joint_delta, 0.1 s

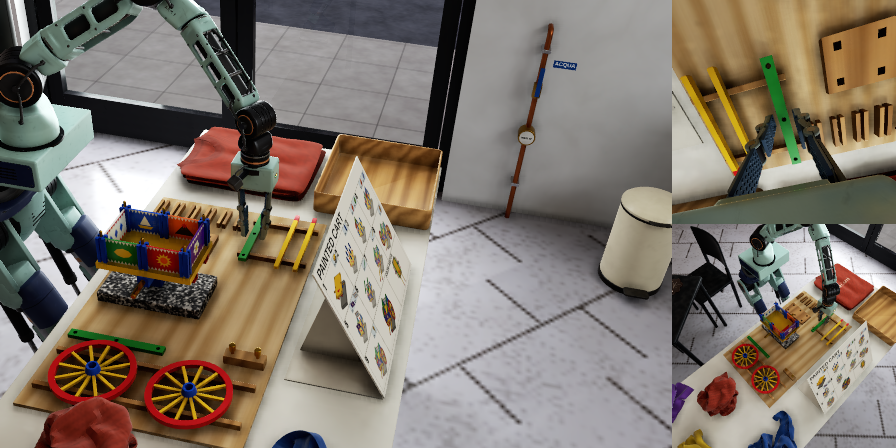R joints -22 50 -32 93 34 47 65, 565 -8 45, -1 0 -100, -100 1 1, 32. Torso joints 363. Base. Camera 955 -1403 1070, -12 81 -57, 98 19 7

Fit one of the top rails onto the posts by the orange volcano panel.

R501503503501503495499500 B500500500
